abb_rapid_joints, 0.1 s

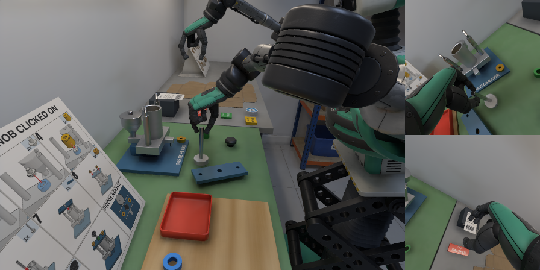R joints 123 51 -84 96 -102 85 -133, 590 -213 271, 0 0 -100, 100 -5 0, 42, tips 15 18 124, 24 75 125, 6 76 125, -10 40 66, -22 39 59. L joints 129 37 -110 123 66 -77 95, 494 63 115, 4 1 -100, -99 -11 -4, 6, tips 15 -32 124, 16 -61 125, 7 -45 63, -10 -42 56, -22 -41 51. Torso joints 179. Base. Camera 358 685 422, 19 -87 -46, -98 -22 2
T_ROB_R: MoveAbsJ [122.8,51.4,-84.4,96.3,-102.2,85.4,-132.7], vmax, fine, tool0;
T_ROB_R: g_MoveTo 42.3;
T_ROB_R: Set_thumb [15.0,18.3,124.2];
T_ROB_R: Set_index [24.0,75.5,125.1];
T_ROB_R: Set_middle [6.3,75.5,125.0];
T_ROB_R: Set_ring [-10.2,40.3,66.0];
T_ROB_R: Set_little [-21.6,38.8,59.4];
T_ROB_L: MoveAbsJ [128.8,37.4,-109.9,122.8,66.2,-77.1,95.4], vmax, fine, tool0;
T_ROB_L: g_MoveTo 6.2;
T_ROB_L: Set_thumb [15.1,-31.8,124.3];
T_ROB_L: Set_index [15.7,-61.0,125.4];
T_ROB_L: Set_middle [6.7,-45.1,62.7];
T_ROB_L: Set_ring [-10.1,-41.7,56.1];
T_ROB_L: Set_little [-21.9,-41.4,50.8];
Set_torso [179.1];
Set_base [0.0,0.0,0.0];

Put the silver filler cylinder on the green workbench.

T_ROB_R: g_MoveTo 42.1;
T_ROB_R: Set_thumb [14.9,18.0,124.1];
T_ROB_R: Set_index [24.1,75.9,125.4];
T_ROB_R: Set_middle [6.2,76.0,125.1];
T_ROB_R: Set_ring [-10.3,40.8,65.6];
T_ROB_R: Set_little [-21.2,39.4,58.6];
T_ROB_L: MoveAbsJ [130.7,37.8,-107.2,120.9,70.0,-78.5,91.9], vmax, fine, tool0;
T_ROB_L: g_MoveTo 24.2;
T_ROB_L: Set_thumb [15.1,-16.8,124.3];
T_ROB_L: Set_index [14.7,-76.0,125.4];
T_ROB_L: Set_middle [6.7,-44.1,69.7];
T_ROB_L: Set_ring [-10.1,-40.7,62.1];
T_ROB_L: Set_little [-21.9,-40.4,54.8];
